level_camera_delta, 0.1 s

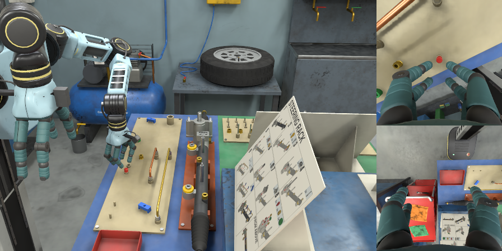R -252 346 548, 0 100 0, 6 0 100, 112, tips 19 -66 131, 19 66 131, -19 66 131, -19 -66 131. L -239 710 1056, 0 100 0, -55 0 -83, 24, tips 18 20 131, 19 -20 131, -19 -21 131, -19 21 131. Base. Camera 757, 0 47 88, 100 0 0

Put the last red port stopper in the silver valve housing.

R500500500 L500507500500500499501t500501500i500500500m500500500r500500500 B500500500
